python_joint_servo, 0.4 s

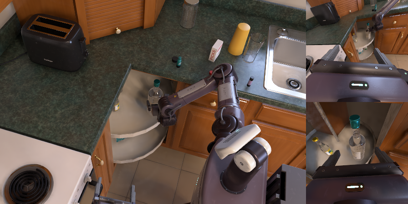R joints 54 83 -88 114 -66 -76 6, 390 -535 220, 37 -78 -51, -90 -43 0, 110. L joints 26 70 -23 136 -37 14 -123, 408 46 462, 26 -91 -31, -94 -17 -29, 110. Torso joints 601. Camera 237 407 1494, 12 -59 -80, -96 -28 6
right.servo_j([0.940, 1.449, -1.529, 1.998, -1.146, -1.333, 0.101])
right.gripper.move(0.110)
left.servo_j([0.457, 1.228, -0.407, 2.374, -0.648, 0.253, -2.139])
left.gripper.move(0.110)
torso.move(0.601)

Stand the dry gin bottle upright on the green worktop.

right.servo_j([1.147, 1.461, -1.894, 1.874, -0.531, -1.283, -0.365])
left.servo_j([0.457, 1.227, -0.408, 2.373, -0.648, 0.253, -2.140])
